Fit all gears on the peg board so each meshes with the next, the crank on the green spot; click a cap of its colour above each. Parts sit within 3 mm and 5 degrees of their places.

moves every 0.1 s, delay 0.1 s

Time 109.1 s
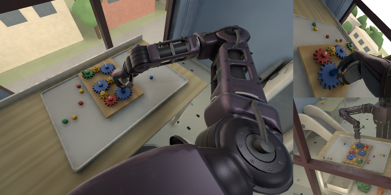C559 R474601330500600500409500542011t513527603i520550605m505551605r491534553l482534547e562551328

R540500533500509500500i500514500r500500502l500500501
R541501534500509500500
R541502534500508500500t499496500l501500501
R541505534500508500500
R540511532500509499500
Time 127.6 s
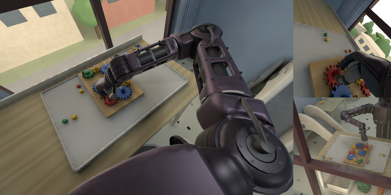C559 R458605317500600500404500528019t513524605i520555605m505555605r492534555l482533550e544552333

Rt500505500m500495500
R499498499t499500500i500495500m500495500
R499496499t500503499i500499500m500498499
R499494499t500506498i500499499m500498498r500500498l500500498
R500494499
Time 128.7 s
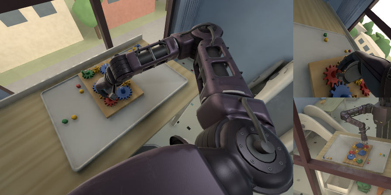C559 R458603317500600500404500528010t513528604i520550605m505551606r492534552l482533547e544551333

R491491495t500499500i500501500m500501500r500499501l500499501
R477492489500501500500t500496500i500504500m500504500
R464496482500503500500t500487500i500513500m500513500r500500501l500500501
R455499477500503500500t500485500i500515501m500515500r500500502l500500501
R452500476500503500500e443500494
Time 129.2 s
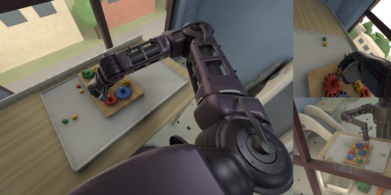C559 R450600313500600500405500530018t513524604i520554605m505555605r492534553l482533548e534550333

R452501475500503500500i500506500r500500502l500500501
R452503475500504500500l501500501
R454509476500504500500
R456515478501503501500
R468522484501502501500l500500501
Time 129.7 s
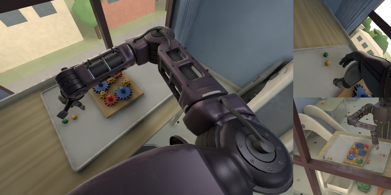C559 R425603301501600499407501536041t513512604i520566605m505567605r492534555l482533549e503554326

R481524490500502501500
R492518495
R498510498e498505498
Re500499500
hold
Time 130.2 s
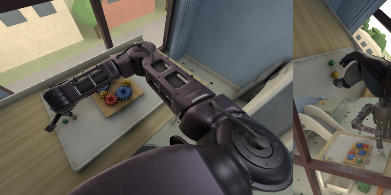C559 R418612297500600499408500538042t513512604i520566605m505567605r492534555l482533550e498559323

hold
hold
R500504499t500505500i500495500m500495499
R500509500m500495499
R501513500t500505500i500495500m500495500
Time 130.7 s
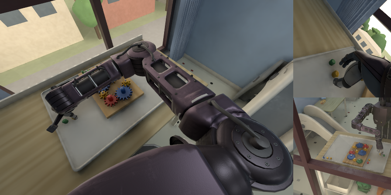C559 R418613297500600500408500538037t513514604i520564605m505565605r492534555l482533550e498559323

R501513500t500504500i500496500m500496500
R501510499t500503500i500496500m500496500
R500506499t500503500i500496500m500495500
R500503499t500503500i500496500m500496500
Rt500504500i500496500m500496500
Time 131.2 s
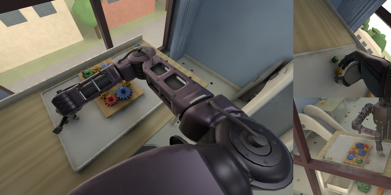C559 R418618297500600500408500538024t513520604i520557605m505557605r492534555l482533550e498563322

Rt500504500i500496500m500496500
Rt500504500i500496500m500496500
Rt500504500i500496500m500496500
Rt500504500i500496500m500495500
Rt500499500i500495500m500501500
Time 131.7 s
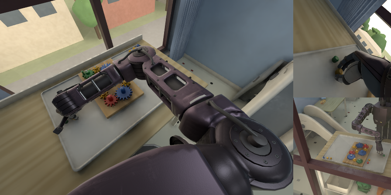C559 R418618297500600500408500538015t513524605i520552605m505552605r492534555l482533550e498563322

R500493500t500504499i499499499m500499499l500500499
R502480502501498500500t500509498i499498499m500497499r500500498l500500498
R509468508501495500500t501509498i499500499m500497499
R520462517500493500500t500506498i500498499r500500497l501500498e527472516
R531466527500491500500t500505499l501500498e540473519
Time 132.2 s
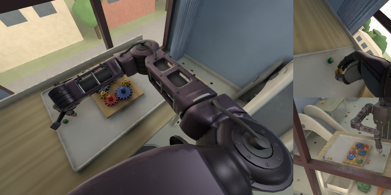C559 R422607301500600500406500533014t513525604i520552605m506552605r492534553l482533548e503556326

R538475534500491500500i499496500m500496499r500500498e550478519
R542485537500491500500t500506499i499497500r500500498l500500498
R544492538500491499500t501508498i499496499
R541497536500491499500m499496498r500501498
R535499531500492499500l500501499
